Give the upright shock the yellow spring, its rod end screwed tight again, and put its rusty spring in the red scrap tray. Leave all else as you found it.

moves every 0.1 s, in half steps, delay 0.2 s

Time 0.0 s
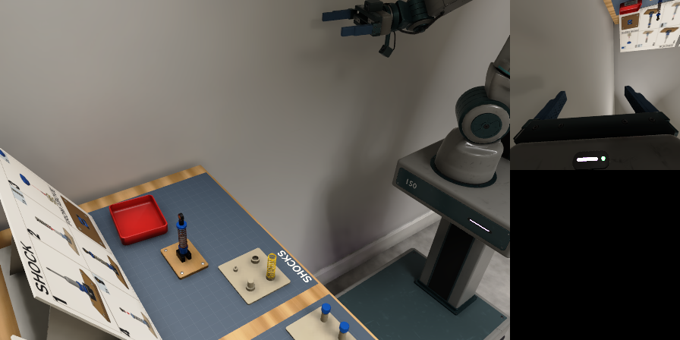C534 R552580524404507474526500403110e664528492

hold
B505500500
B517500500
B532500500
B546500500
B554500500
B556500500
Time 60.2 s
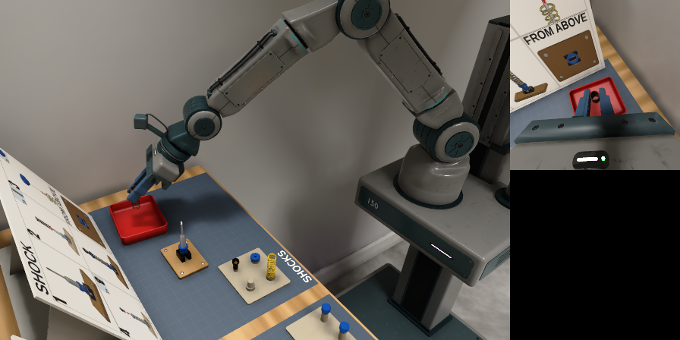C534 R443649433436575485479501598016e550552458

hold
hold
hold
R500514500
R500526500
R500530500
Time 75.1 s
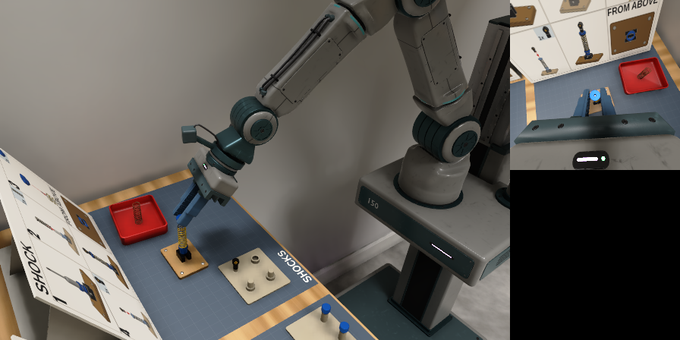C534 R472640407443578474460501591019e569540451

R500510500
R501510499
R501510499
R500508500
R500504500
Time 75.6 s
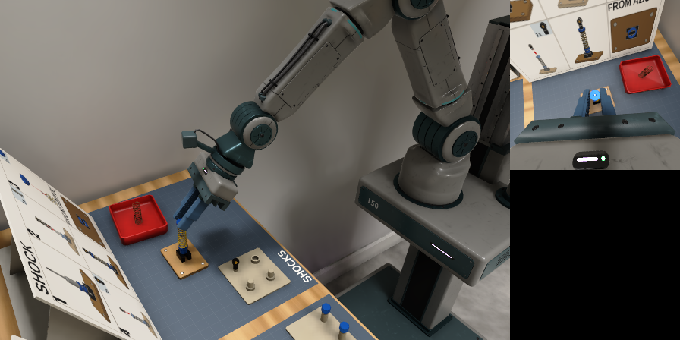C534 R473642407443578474460501592018e567540450

hold
hold
R500500500500500500516
hold
hold
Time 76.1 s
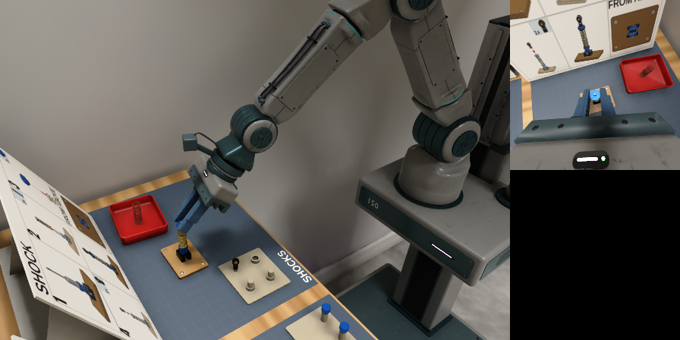C534 R473643407443578474460501592018e567541450

hold
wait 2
R517480506500496500500
R537462508501494499503
R545468506504496487500
R542490494508500475495
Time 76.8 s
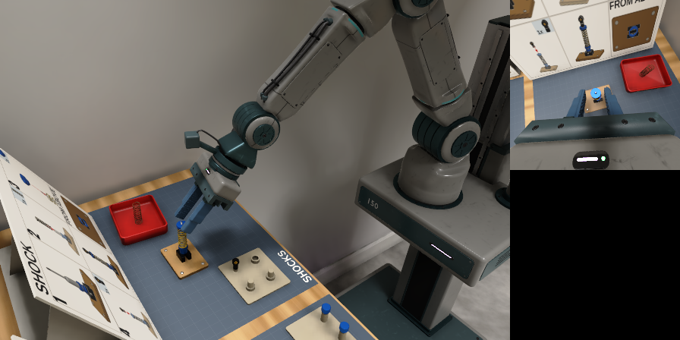C534 R475641408444578473458501591034e568540451

R538508487513504467500
R541512484513508465500
R541512484513512465500
R538512487513516467497
R535512487513516467507
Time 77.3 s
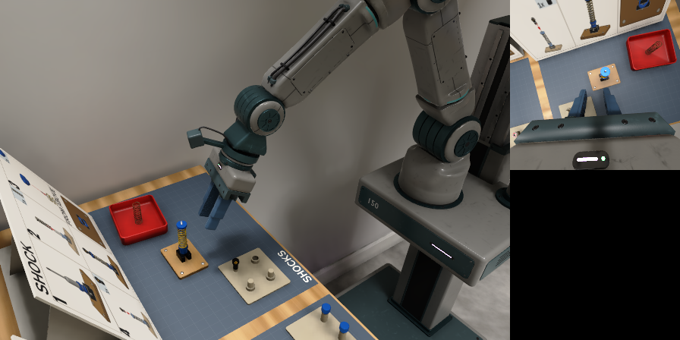C534 R487639405465592482461503592031e573537449

R535514487513516467500
R531518489511518469500
R530522490510518470500
R525536489506512477500
R521550490504506487503
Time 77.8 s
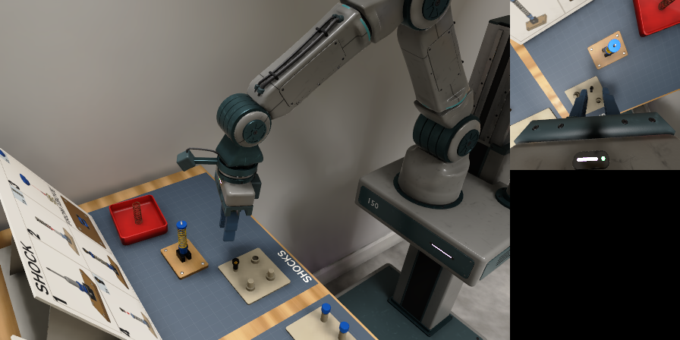C534 R496643402492600496477502597028e569542442

R513556493
R506550497499500499496
R501530499499500499500
hold
R500500500
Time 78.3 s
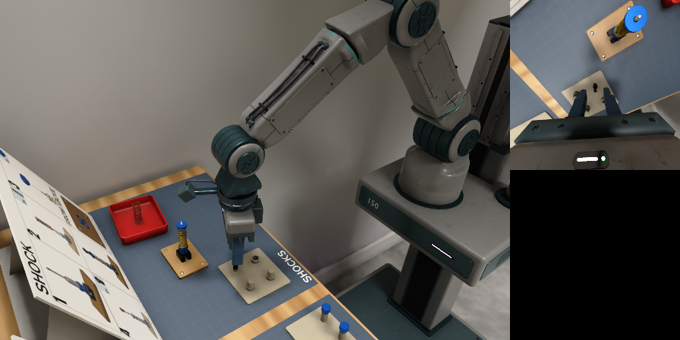C534 R500656400501600499481501598027e563548437

hold
hold
hold
R500512500
R500524500
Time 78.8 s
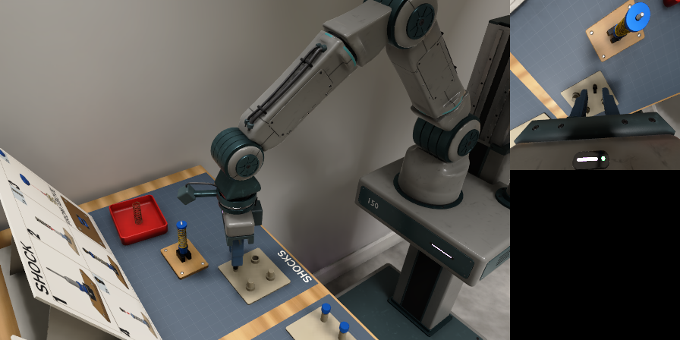C534 R500656400501600499482501598027e563548436

R500524500
R500516500
R500508500
hold
hold
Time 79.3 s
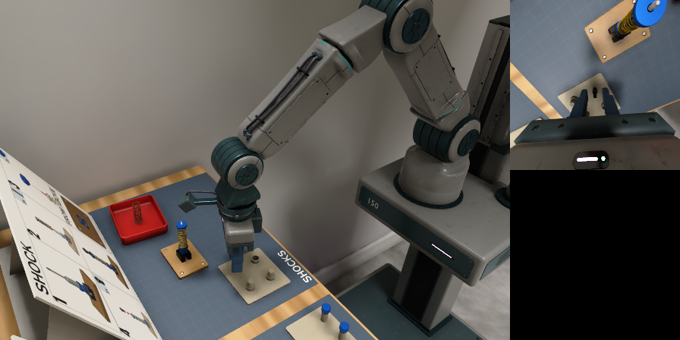C534 R500661400501600499482501598027e561550435

R500500500500500500473
hold
hold
hold
hold
hold
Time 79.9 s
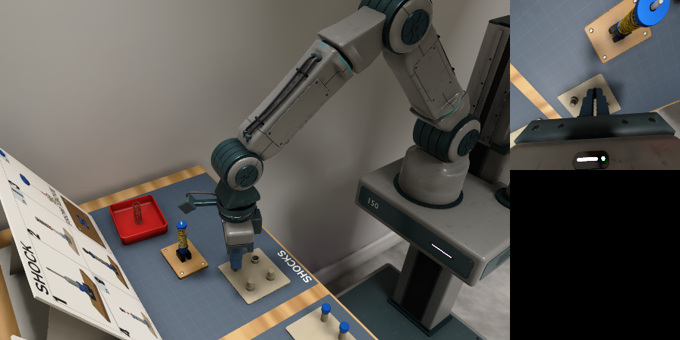C534 R500661400501600499482501598005e561550435

R500484500
R499464501
R497436503
R492420503
R473414507
R452420514
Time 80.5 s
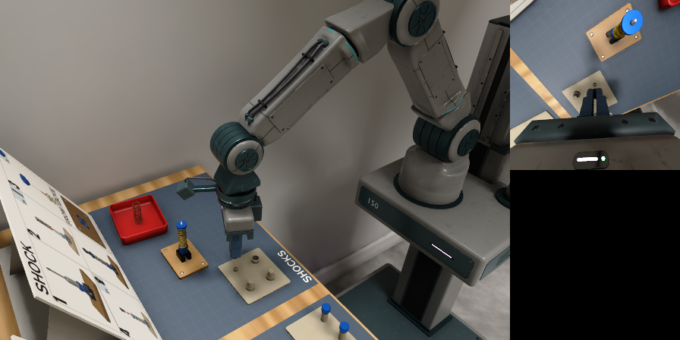C534 R499651401501600499481501598005e563547437

R431438521
R418460523
R422482521
R436500518
R453510513
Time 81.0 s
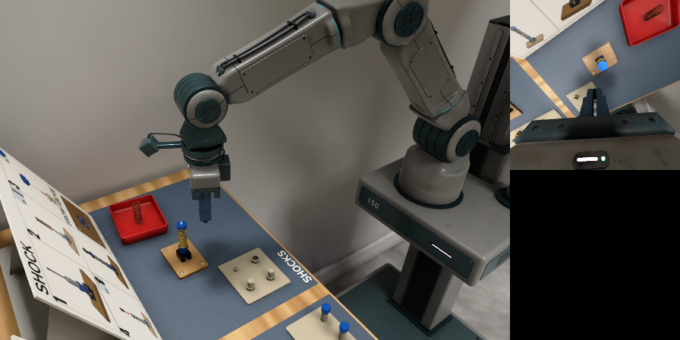C534 R483635405501600499481501598005e560549440

R465516507
R480512503
R494506503
hold
hold
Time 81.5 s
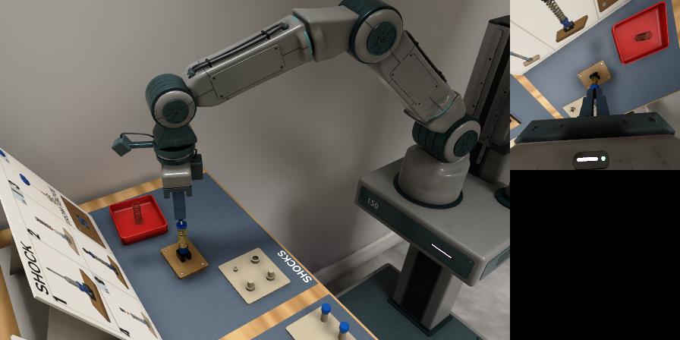C534 R473637407501600499481501598005e551556440

hold
R500504500
R501508499
R500510497
R500510497
R500506500
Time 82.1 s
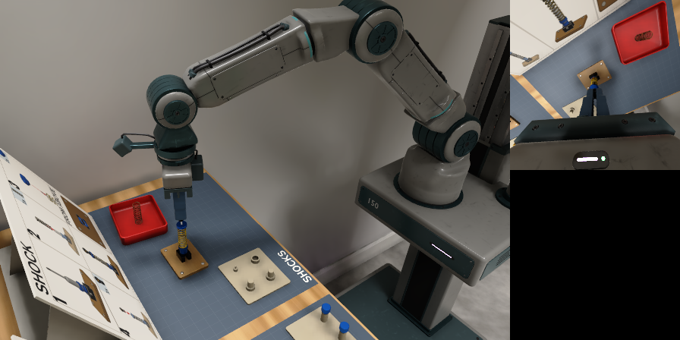C534 R473638407501600499481501598005e551556440

hold
R500500500
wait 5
R500500500501546501500
R500500500501592501500
R500500500501610501500
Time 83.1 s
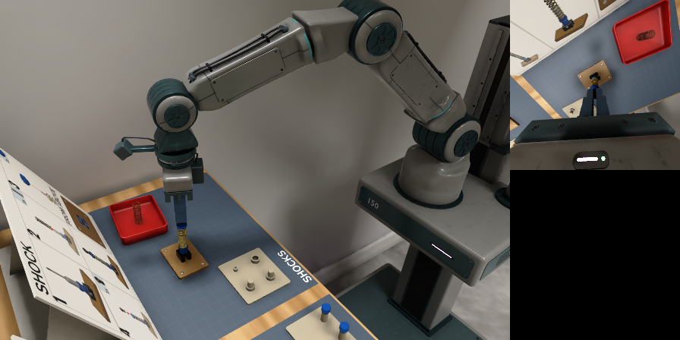C534 R473639407501600499481501598005e551556440

R500500500501610501500
R500500500501610501500
R500500500501610501500
R500500500501610501500
R500500500501612501500
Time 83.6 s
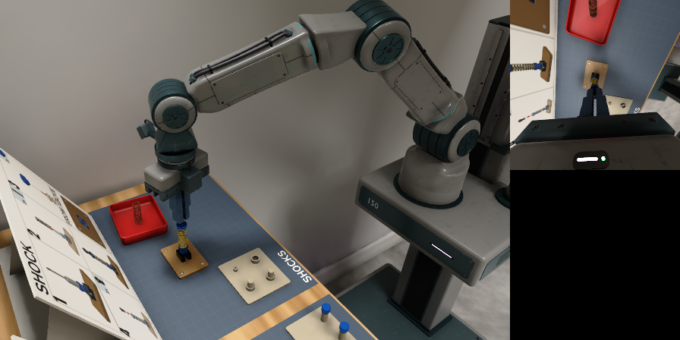C534 R473639407501600499569500572005e553557433

R500500500501612501500
R500500500501610501500
R500498500501610501500
R500498500500610500500
R501498499500610500500
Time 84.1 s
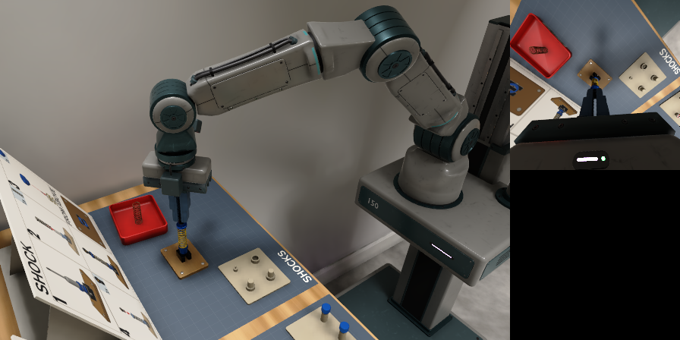C534 R473639407501600499597499477005e556559427

R501498499500604500516
R501498499500566500500
R500500500500524500500
hold
hold
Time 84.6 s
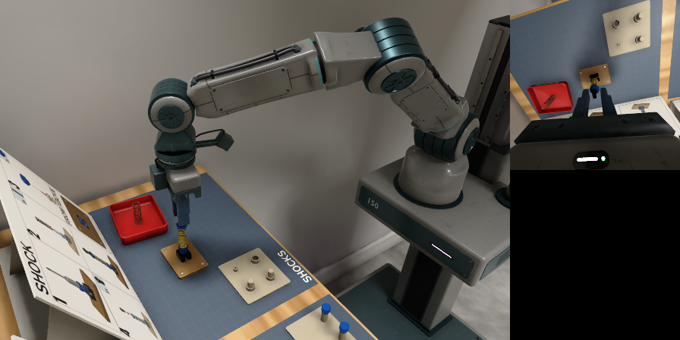C534 R473639407501600499542499409021e557562421

hold
R500500500500456500500
R500500500500412500500
R499498501500396500500
R501498501500396500500
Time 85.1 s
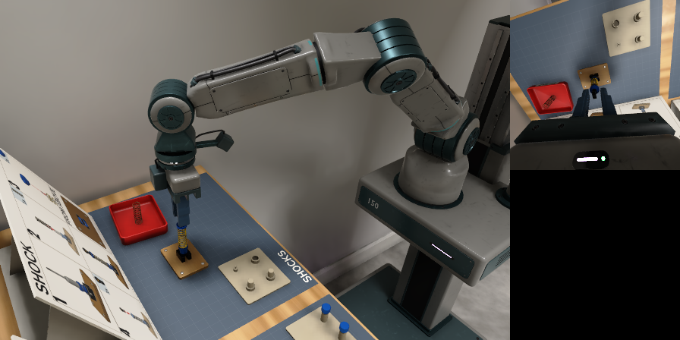C534 R473639407501600499552499414021e557562422

R500500500500396500500
R500500500500396500500
R499500501499396499500
R500500500499394499500
R500500500500394500500
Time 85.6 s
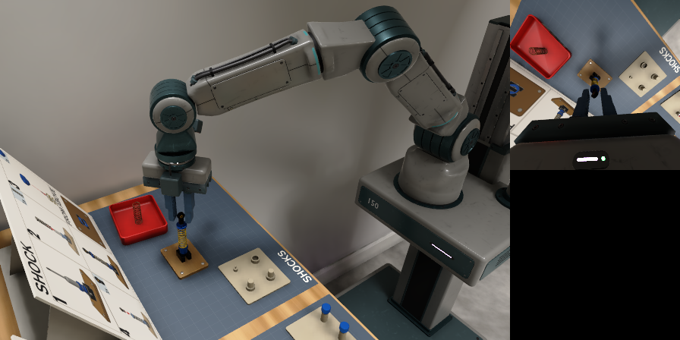C534 R473639407500600500600500495021e555559428

R500500500500396500500
R500500500500396500500
R499500501500396500500
R500500500499396499500
R500500500499396499500
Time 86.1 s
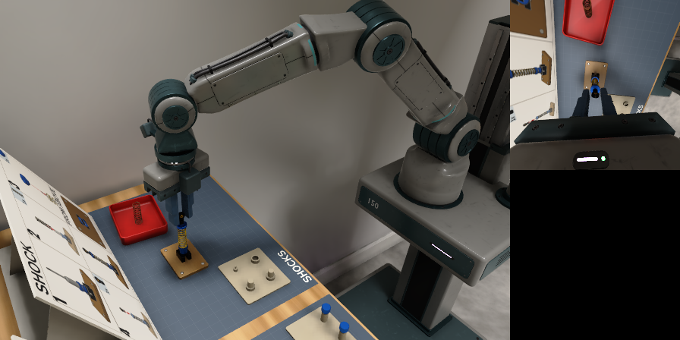C534 R473639407500600499560500580021e553557434

R501500501500396500500
R501500501500394500500
R500500500500394500500
R499500501500396500500
R500500500500396500500
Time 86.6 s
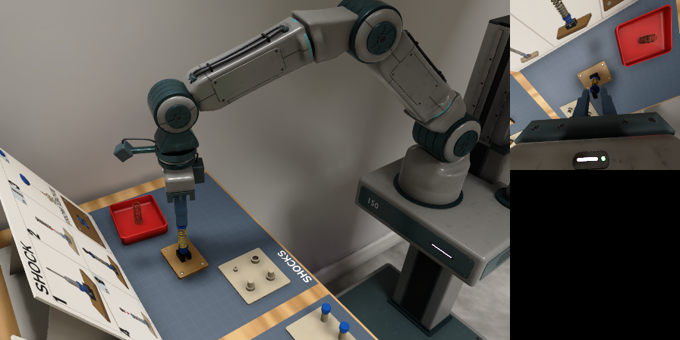C534 R474639407501600499466501594021e551556441

R500500500500396500500
R500500500500396500500
R500500500500396500500
R500500500500394500500
R499502501500394500500
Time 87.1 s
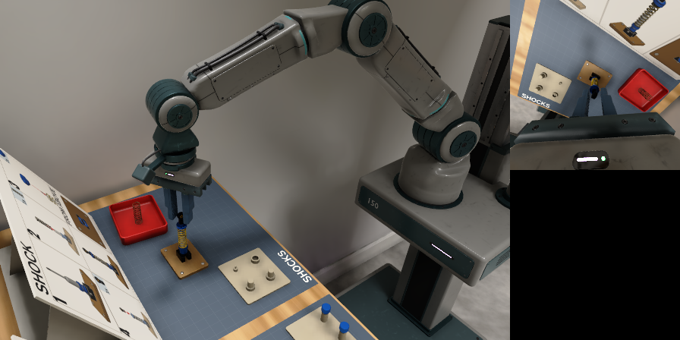C534 R473639407501600499403501525021e548557447

R499502501500396500500
R500500500500396500500
R500498500500396500500
R500500500499396501500
R500500500499396501500
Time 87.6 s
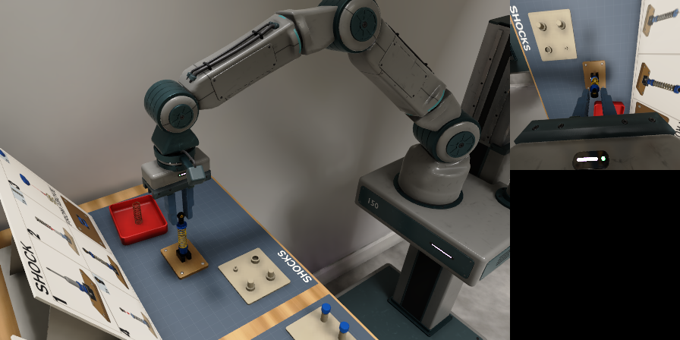C534 R473639407501600499426500433021e545558452

R501500501500394500500
R501500501500394500500
R500502500500402500500
R500500500500440500500
R499500499500478500500
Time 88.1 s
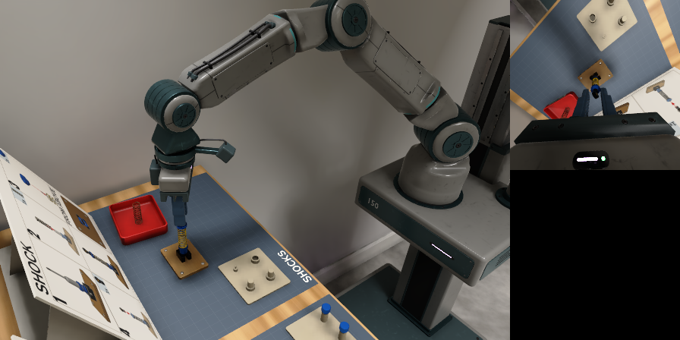C534 R473639407501600499515499401021e542560458

hold
R500500500500502500479
R501500501500502500500
R500500503
hold
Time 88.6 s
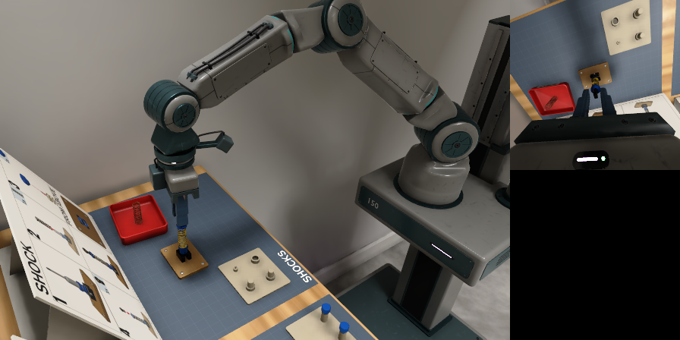C534 R473639407501600499541499409009e541561460

hold
hold
R500500503500544500500
R500500503500588500500
R500500503500604500500
R501500501500604500500
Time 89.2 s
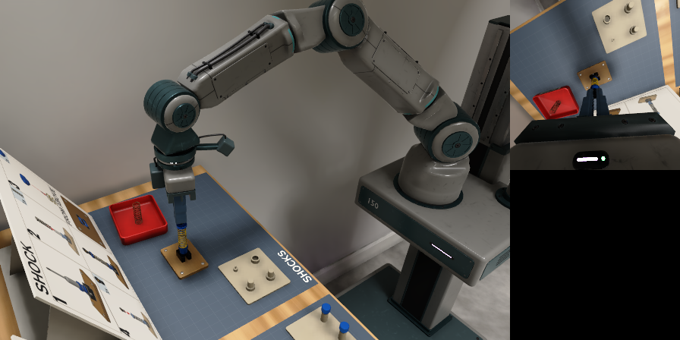C534 R473639407501600499520499402005e541560459

R501500501500606500500
R501500501501606499500
R500500500501606499500
R500500500500604500500
R500500500500604500500
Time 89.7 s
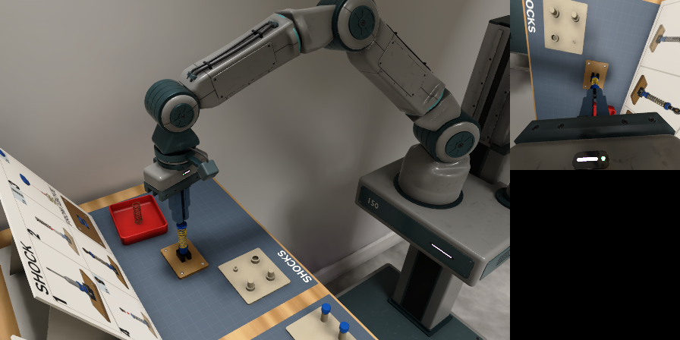C534 R473639407501600499430500429005e545558453

R500500500500604500500
R500500500500606500500
R499500499500606500500
R499498499500604500500
R499498499500604500500
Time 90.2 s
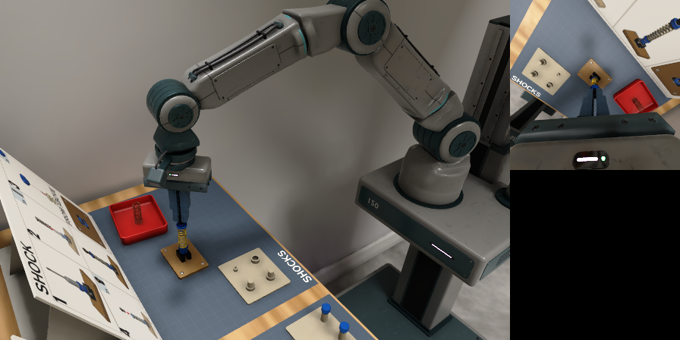C534 R474639407501600499402501519005e548556447

R499498499500604500500
R499498499500604500500
R497498500500604500500
R497498500500606500500
R497498500500606500500
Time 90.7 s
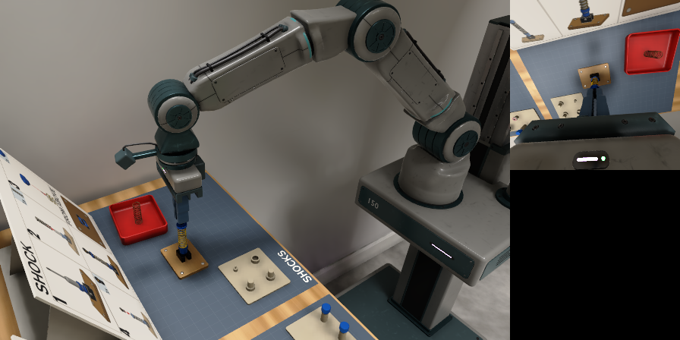C534 R474639407501600499461501592005e551556441

R497498500500604500500
R497498500500604500500
R497498500500604500500
R497498500500604500500
R499498501500606500500
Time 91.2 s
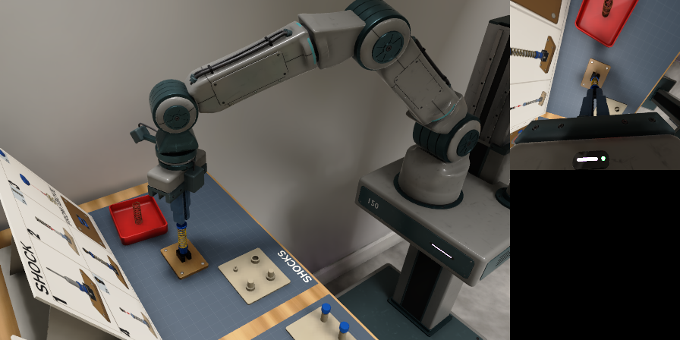C534 R474640407501600499555501584005e553557435

R499498501500606500500
R499498501503604500500
R500498500501604499500
R500498500501604501500
R501498501501604501500
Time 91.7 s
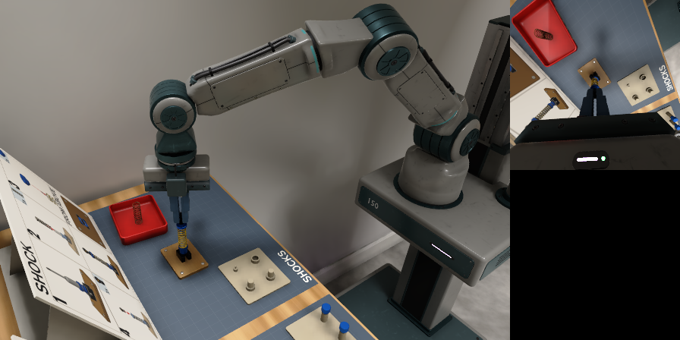C534 R473640407501600499600499501005e555559429

R501498501501604499500
R501498501501606499500
R501498501501598499516
R503496500500560500500
R503498500501522501500
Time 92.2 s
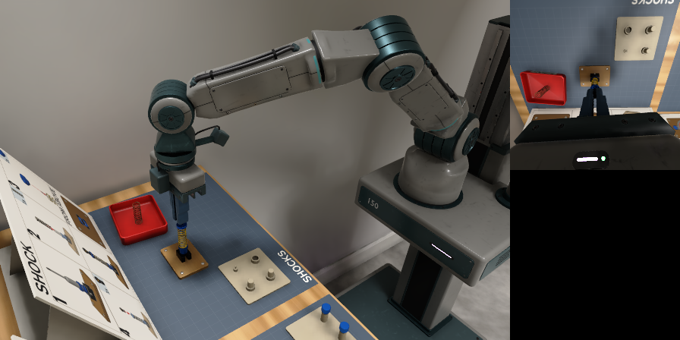C534 R473640407501600499556499417005e557561422

hold
hold
hold
hold
R500500500500456500500
R499500501500412500500
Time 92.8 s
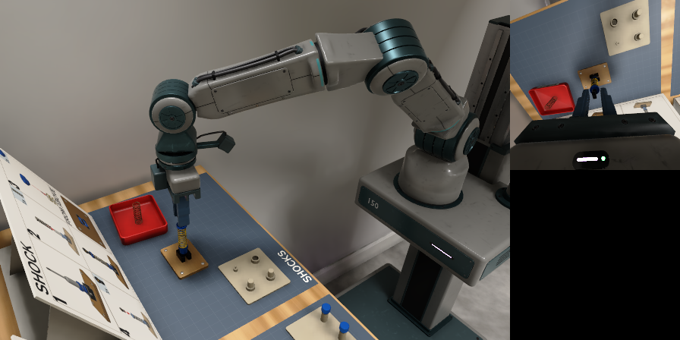C534 R473639407500600499541499409021e558562421

R499498501499396499500
R500500500500396500500
R500500500500396500500
R500500500500396500500
R499500501500396500500
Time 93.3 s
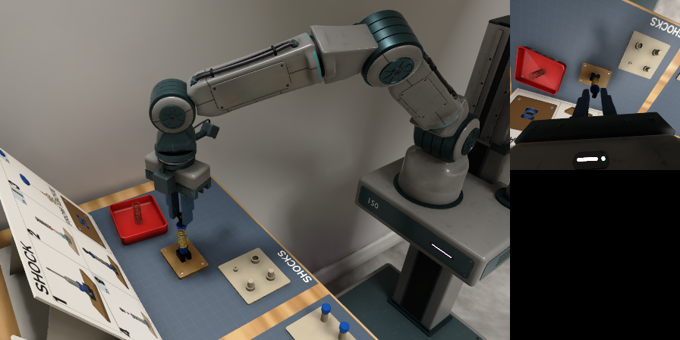C534 R473639407500600499590499457021e556560425

R500500500500394500500
R500500500500394500500
R500500503500396500500
R500500500500396500500
R500500500500396500500
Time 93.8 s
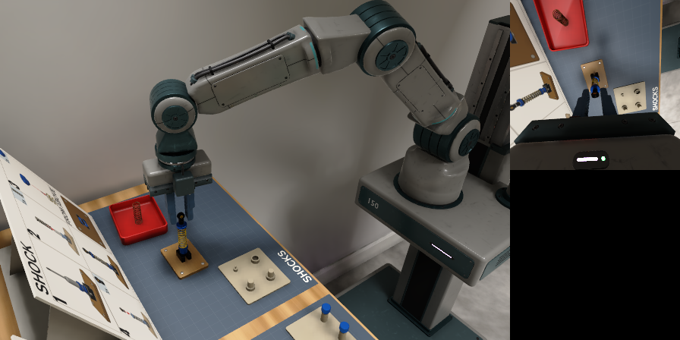C534 R473639407500600499586500552021e554557432

R500500500501396499500
R500500503501396499500
R500500500500394500500
R500500500500394500500
R500500500500396500500
